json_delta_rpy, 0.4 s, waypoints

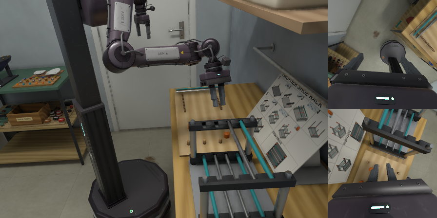R 254 -511 202, -16 -41 -90, -98 16 10, 23. L 371 244 333, 0 0 -100, 0 -100 0, 110. Base. Camera -328 -1053 634, 46 74 -49, 82 -56 -8

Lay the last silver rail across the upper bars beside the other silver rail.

{"right": {"position": {"x": 73.6, "y": 114.4, "z": -39.2}, "rotation": {"roll": -0.7, "pitch": 1.6, "yaw": 24.7}}, "left": {"position": {"x": 0.1, "y": -0.1, "z": 0.0}}, "base": {"forward": 0.0, "left": -0.1, "turn_left": 0.0}}
